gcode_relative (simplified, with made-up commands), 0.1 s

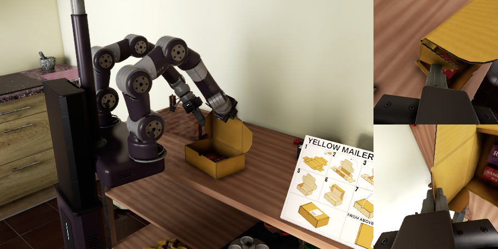R 508 -86 244, 68 46 -57, -64 -1 -77, 6. L 490 92 159, 29 -51 -81, -78 -62 12, 0. Base. Camera -522 -1378 845, 49 79 -36, 84 -54 -3

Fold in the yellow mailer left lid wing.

T1 G91 G1 X0.0 Y0.0 Z0.0 A0.0 B0.0 C0.0 S0.0
T2 G91 G1 X1.0 Y9.6 Z0.1
